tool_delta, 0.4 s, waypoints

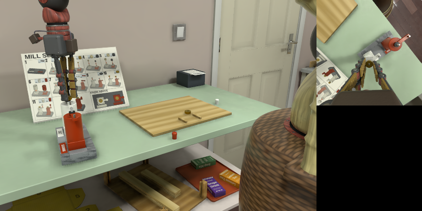R -288 235 797, 1 100 0, -17 0 -99, 23. Camera 1253, -1 33 94, 100 2 0

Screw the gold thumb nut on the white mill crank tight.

R500500500500500500511
